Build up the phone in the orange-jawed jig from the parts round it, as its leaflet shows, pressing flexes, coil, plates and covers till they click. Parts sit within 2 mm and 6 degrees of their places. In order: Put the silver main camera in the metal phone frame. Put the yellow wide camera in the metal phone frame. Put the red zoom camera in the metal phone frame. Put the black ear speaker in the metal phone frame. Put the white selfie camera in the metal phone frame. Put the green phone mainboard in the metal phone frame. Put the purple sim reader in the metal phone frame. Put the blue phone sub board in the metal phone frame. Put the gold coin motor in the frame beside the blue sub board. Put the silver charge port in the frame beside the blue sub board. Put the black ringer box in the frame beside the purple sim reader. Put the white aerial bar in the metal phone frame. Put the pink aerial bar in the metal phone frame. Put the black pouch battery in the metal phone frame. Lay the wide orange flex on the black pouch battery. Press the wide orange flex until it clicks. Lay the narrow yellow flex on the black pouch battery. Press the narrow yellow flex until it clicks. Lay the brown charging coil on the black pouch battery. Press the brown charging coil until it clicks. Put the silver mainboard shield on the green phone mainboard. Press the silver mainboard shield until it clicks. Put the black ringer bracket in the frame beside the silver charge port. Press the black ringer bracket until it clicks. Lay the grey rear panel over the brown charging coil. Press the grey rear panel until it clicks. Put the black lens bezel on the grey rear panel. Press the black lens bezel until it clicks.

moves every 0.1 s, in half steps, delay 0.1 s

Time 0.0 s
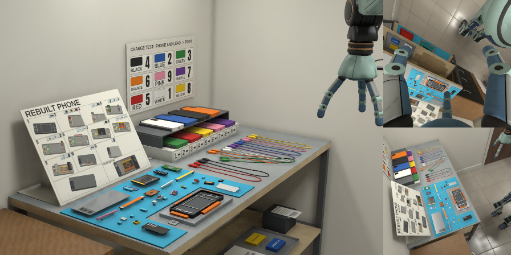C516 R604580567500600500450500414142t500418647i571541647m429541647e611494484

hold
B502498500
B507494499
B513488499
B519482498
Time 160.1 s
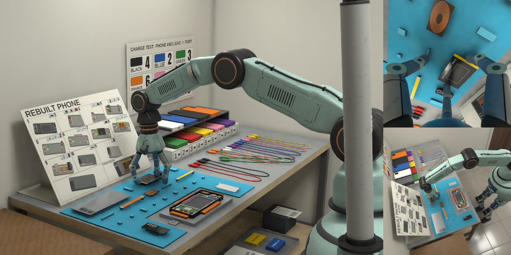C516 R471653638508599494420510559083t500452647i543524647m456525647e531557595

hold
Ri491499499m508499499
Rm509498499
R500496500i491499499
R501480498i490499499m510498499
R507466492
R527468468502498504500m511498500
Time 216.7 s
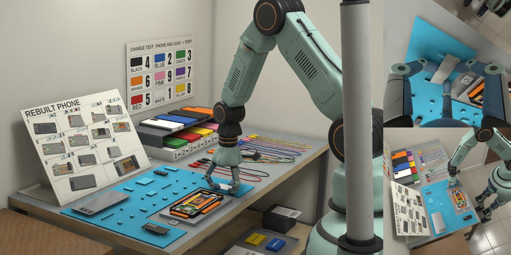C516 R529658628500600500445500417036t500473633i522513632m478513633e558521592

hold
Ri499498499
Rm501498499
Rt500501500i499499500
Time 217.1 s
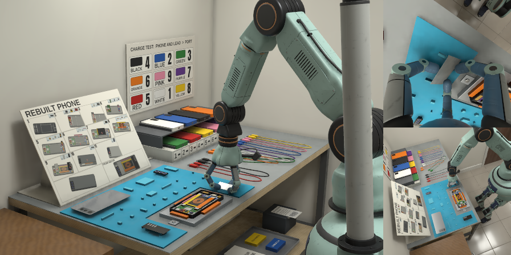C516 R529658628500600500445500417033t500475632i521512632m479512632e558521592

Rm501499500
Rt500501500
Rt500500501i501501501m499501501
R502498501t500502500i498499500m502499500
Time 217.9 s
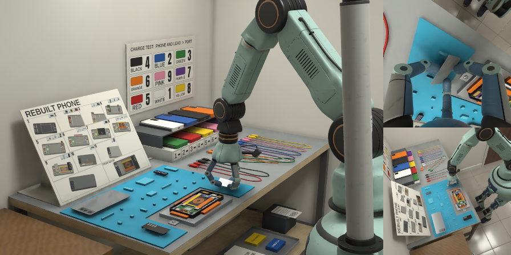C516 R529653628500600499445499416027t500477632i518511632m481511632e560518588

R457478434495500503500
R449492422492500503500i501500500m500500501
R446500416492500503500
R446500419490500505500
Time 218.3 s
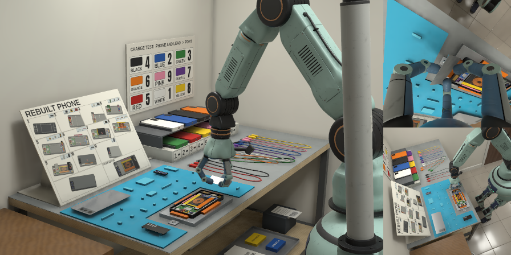C516 R519649612497600495446494416027t500478632i519511632m481511632e557515580

R446500416490500505500m499501500
R447500417490498505500
R449500419490498505500
R452502427493500505500
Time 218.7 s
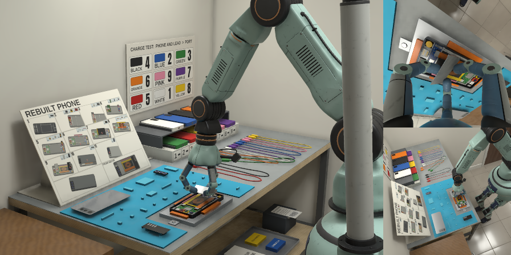C516 R508649593495599489447488416028t500478632i519511632m481511632e552515574

R465506446493500505500
R478510465
R489508482496500502500
hold
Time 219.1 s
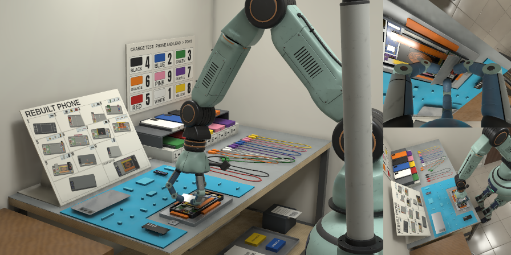C516 R501651582493599485447484417028t500478632i519511632m480511632e549516571

hold
hold
hold
hold
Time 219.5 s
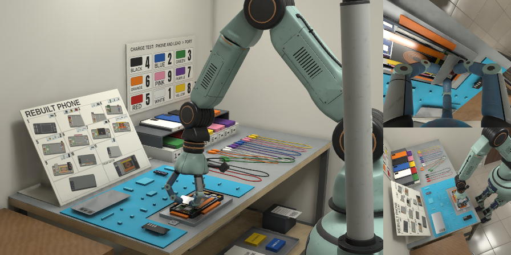C516 R501651582492598485447483417028t500478632i519511632m480511632e549516571

hold
R497502500503500500500
R496504499507500498500
R495506496510500495500
R495506496511500496500
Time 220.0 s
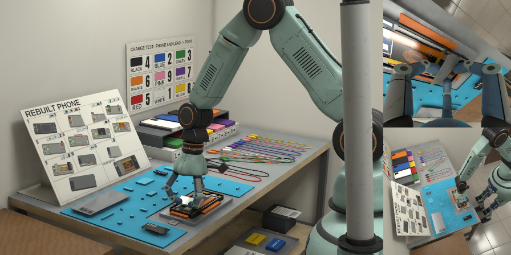C516 R500652582494599489446487417028t500478632i519511632m480511632e548516570

R494506498511500496500
R497504497508500497500
R497504497507502498500
hold
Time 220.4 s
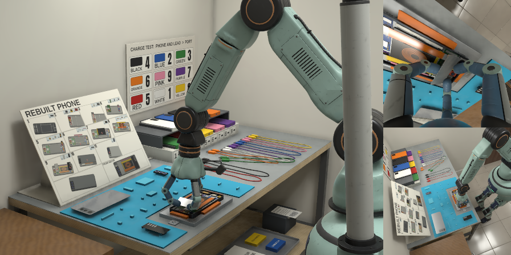C516 R499653582496600496446494416028t500478632i519511632m480511632e546517568

R498502499503500500500
hold
R500500500
hold
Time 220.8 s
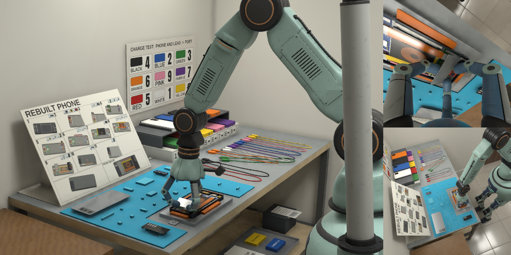C516 R499653582496600497446495416028t500478632i519511632m480511632e546517568

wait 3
R500502500
R500504500
hold
R501502498t500499500i500501500
Ri501501500
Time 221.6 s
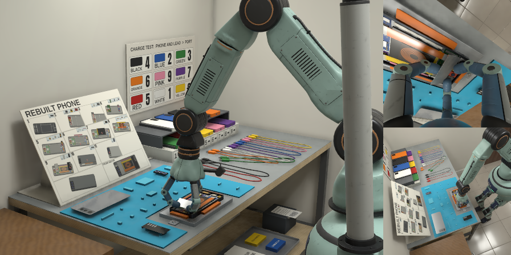C516 R499654582496600497446495416028t500478632i519511632m480511632e546517568

Rt500498500i502501500m498501500
Rt500498500i503501500
Rt500498500
hold
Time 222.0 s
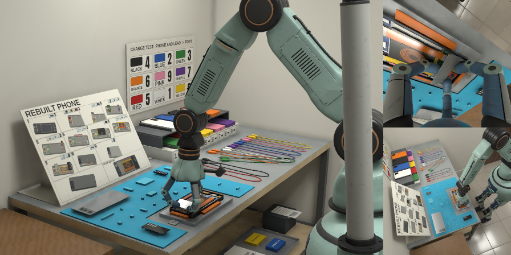C516 R499654581496600497446495416033t500476632i521512632m479512632e546517568

Rt500497500i503502500m497502500
hold
hold
hold
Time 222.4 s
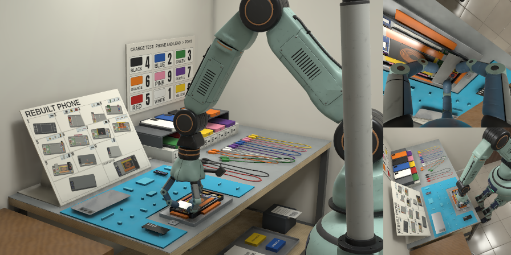C516 R499654581496600497446495416039t500473632i524514632m476514632e546517568

Rt500496500i503502500m496502500
hold
hold
hold
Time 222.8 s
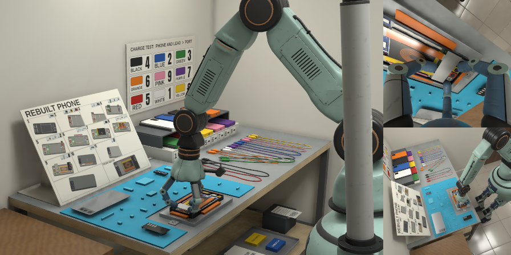C516 R499654581496600497446495416046t500469632i527515632m473516632e546517568

hold
R500500503
hold
R502500501
R502498501
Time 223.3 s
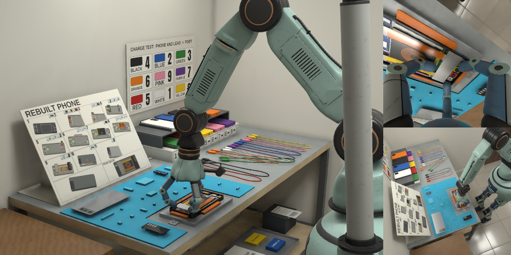C516 R500654582496600497446495416047t500469632i527516632m472516632e546517568

R502498501
hold
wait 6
R502500501t500504500i496498500m504497500
R502498501500500497500
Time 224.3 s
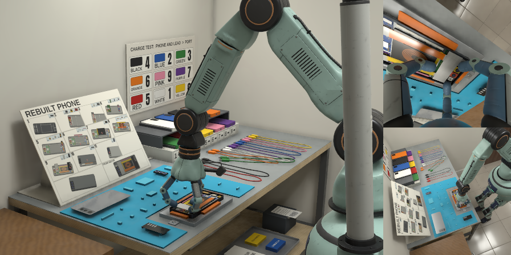C516 R500653582496600497446495416047t500469632i527516632m472516632e546517568

R502498501m504498500
R502498501501500498500t500505500i496498500m504498500
R503498503i496498500m504498500
R503498503501500498500t500504500i496498500m504498500
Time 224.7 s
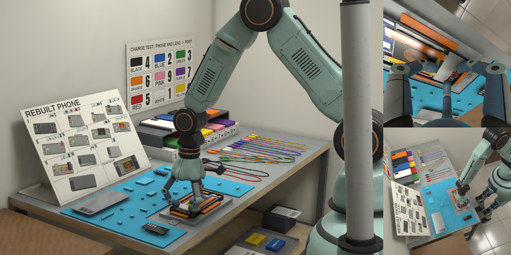C516 R500653582497600497446496416035t500475632i522513632m478513632e546517568

R502498501501500498500t500503500i496498500m504498500
R502498501501500498500t500503500i496498500m504498500
R502498501501500498500t500503500i496498500m504498500
R502498501501500498500t500503500i496498500m504498500
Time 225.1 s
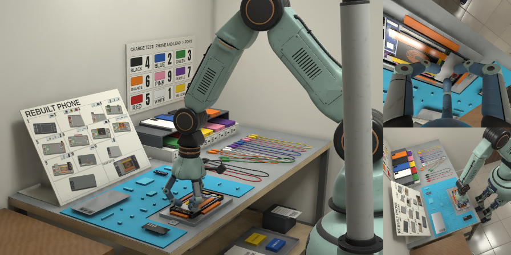C516 R501653583499600498446498416025t500479632i518511632m482510632e546517568

R502498501501500498500t500503500i496497500m504498500
R502500501501500498500t500504500i496497500m504497500
R502500501501500498500t500504500i496497500m504497500
R502498501t500504500i496498500m504497500
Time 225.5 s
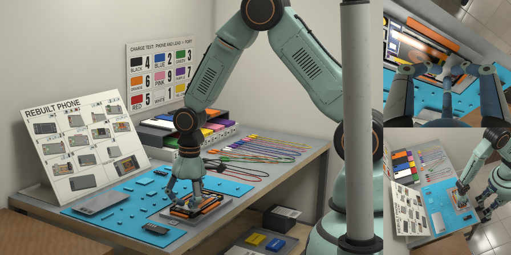C516 R501652583500600499446499416015t500483632i513507632m487508633e546517567

Rt500504500i496498500m504498500
Rt500504500i496498500m504498500
Rt500504500i496498500m504498500
Rt500504500i496498500m504498500
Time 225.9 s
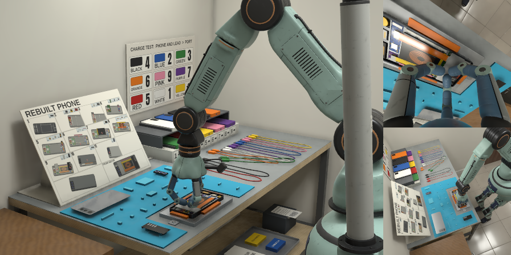C516 R501652583500600499446499416005t500488632i508505632m491505633e546516567

Rt500505500i496497500m505497500
Rt500505500
Rt500503500i499499499m502499499
Rt500503498i495497497m505497496
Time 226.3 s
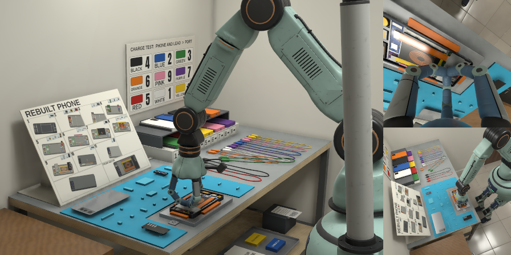C516 R501652583500600499446499416000t500492634i507504634m494504635e546516567

R498500496i494497496m506497496
R499502492
R498508493
R500512497t500503498
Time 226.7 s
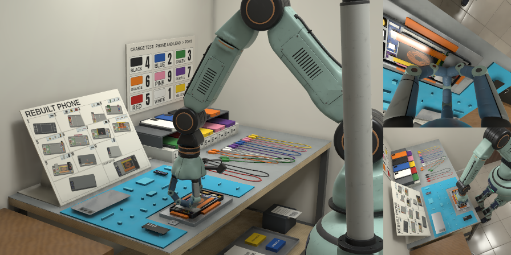C516 R501653582500600499446499416000t500492633i506503634m494503634e546517567

R500508500
hold
R500504503i496497497m505497497
R502504504
R502504507m504497497
R502504507
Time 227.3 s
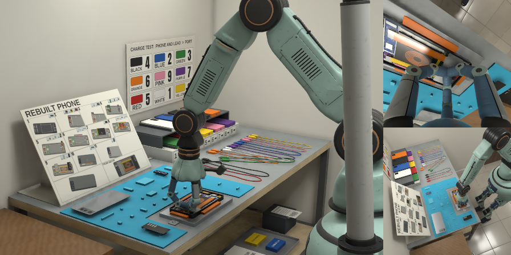C516 R501653583500600499446499416000t500492633i506503633m494503634e545517567

Rt500502498
R502502501
R502496501501500498500
R502492501i497498497
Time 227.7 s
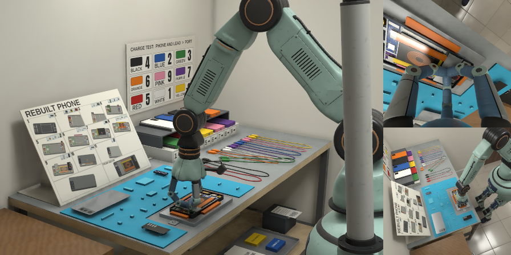C516 R501653583500600499446499416000t500492633i506503633m494503634e546517567

R500492500
Rm503498496
Rm503498497
hold
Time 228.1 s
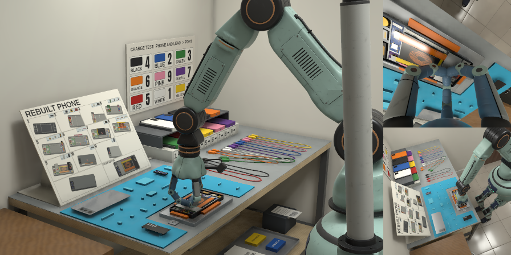C516 R501652583500600500446500416000t500492632i507503633m494503633e546517567

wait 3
R500504500
R500510500
R500512500
R500510500t500502499
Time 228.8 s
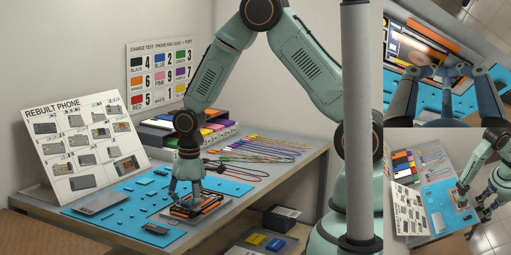C516 R501654583500600500446500416000t500492632i507503633m494503633e545517568

R502510501
R502514501
hold
R500514500t500504498i494496496m506496496
Rt500509495i487492491m513493491
Rt500513492i482490485m518490485
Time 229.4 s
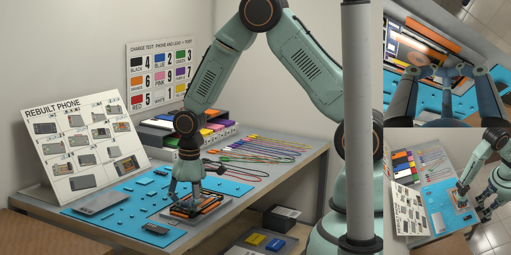C516 R501654583500600500446500416000t500493631i506503631m494503631e545518568

Rt500512492
Rt500512492
R503510500i482490486
R503496500498504499500m518490485
R501482498498508499500m518490486
R495468493500516500500t500504495i491495491m509495491
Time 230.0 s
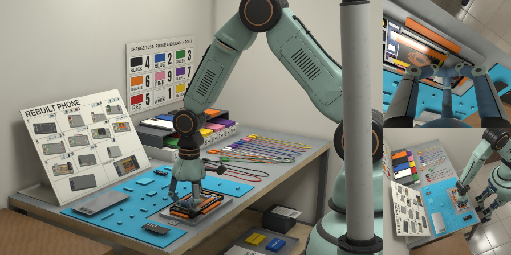C516 R501652583500600499443500418000t500493632i505503632m495503632e546517567

R489462482500526500500t500488499i508505498m492505498
R479474469500534500500t500477501i521513500m479512500
R470490458500538500500t500477504i521513502m479513502
R465498452500542500500
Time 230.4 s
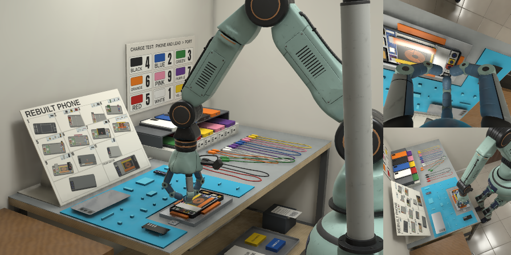C516 R497647577500600500425500434034t500473633i521512632m479512632e547514563

R467500450500546500500
R467500450500548500500
R468500451499548502500t500500499
R470500453499546502500
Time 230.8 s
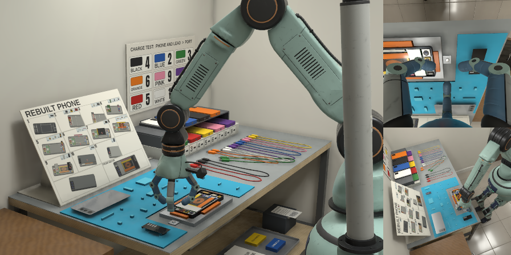C516 R490647566500600500407500464047t500468634i527516633m473516633e544516558

R470500455500542500500
R475500462500540500500
R479500469499536502500
R484500476497528500500
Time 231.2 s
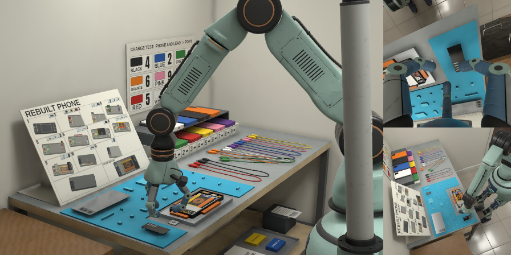C516 R484647558500600500400500494047t500468633i527516633m473516633e541518554

R486500483498520499500
R492500491500512500500
R498500496
hold
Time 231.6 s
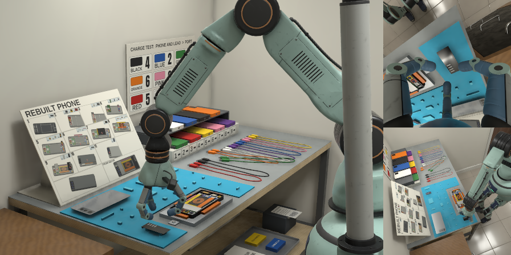C516 R482647555500600500400500504047t500468633i527516633m473516633e540518553

hold
hold
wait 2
R500514503
R500528503
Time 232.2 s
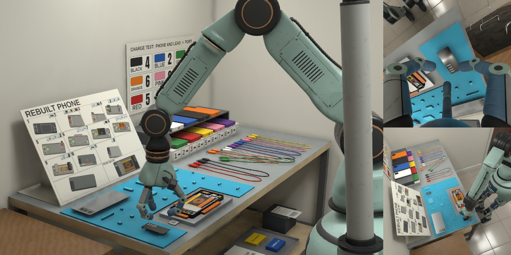C516 R482648555500600500400500504047t500468633i527516633m473516633e539519553

R499532502
R499526502
R500522500
R500520500
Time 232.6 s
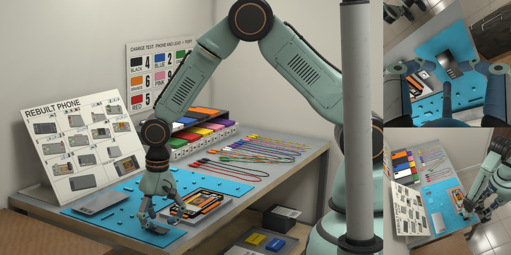C516 R482654556500600500400500504047t500468633i527516633m473516633e536522554

R500516500
R500510500
R500506500
R500502500t500504500i496497500m504498500
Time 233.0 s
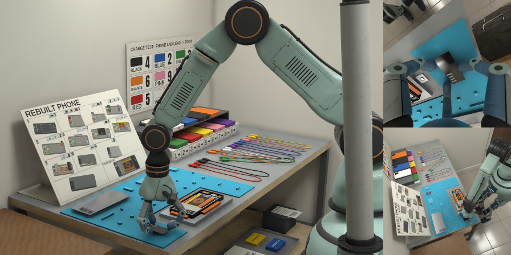C516 R482656556500600500400500504047t500468633i527516633m473516633e534524554

hold
R498498499i496498500m505497500
R498500496t500502499i499500499m501499499
Rt500503499i498499499m502499499
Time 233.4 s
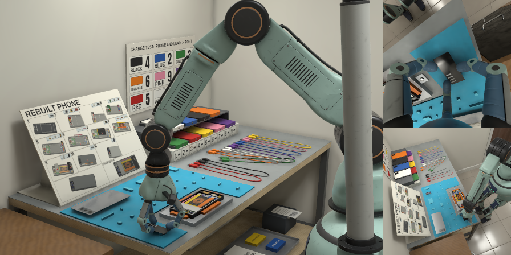C516 R482656555500600500400500504040t500472633i525514633m476513633e534524554

hold
Rt500503499i497499499m502499499
hold
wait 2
R500484500
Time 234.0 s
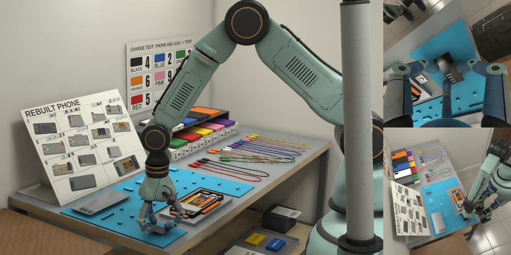C516 R482656555500600500400500504036t500475632i524514632m477512632e534524553

R503470505
R519468527m501500500
R535476551501498498500
R545488568i499499500
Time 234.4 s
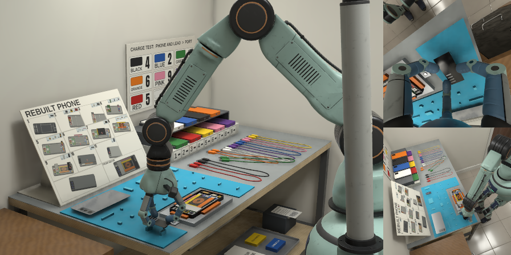C516 R485651559500600500400500504035t500475632i523514632m477512632e540519556

R550496577501500498500t500501500i498498500
R553500580504500498500
R554500581m502500500
R553500580503500497500
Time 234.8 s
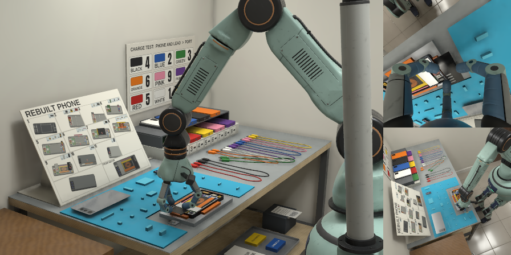C516 R496650576501600501400501503035t500475632i523513633m478512632e545516564

R553500580503500497500
R553500580504500498500
R553500580504500498500
R551500576
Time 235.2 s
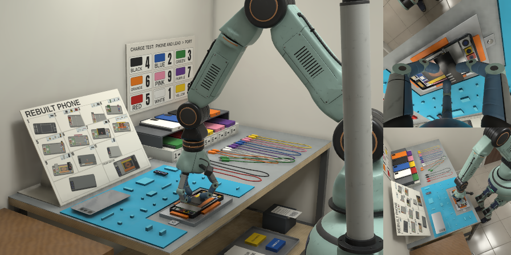C516 R507650594502600503400502503035t500475632i523513633m478512632e551515572

R546502569504500498500
R534506553
R521510534503500497500
R510508516
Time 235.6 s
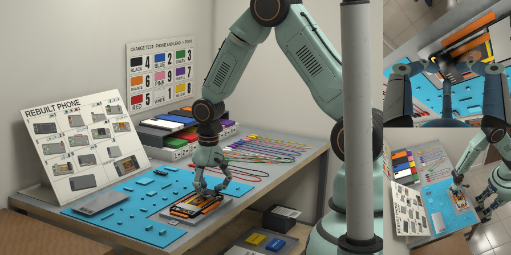C516 R516651608502600504400502503035t500475632i523513633m478512632e553515577

hold
R500500500
hold
hold
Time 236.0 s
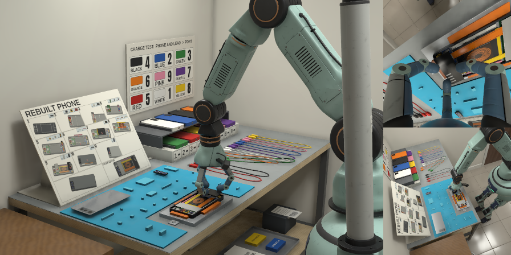C516 R517651609503600505400503503035t500475632i523513633m478512632e553516578

hold
hold
R501506498496500505500
R501510498492500506500
R502510501493500505500
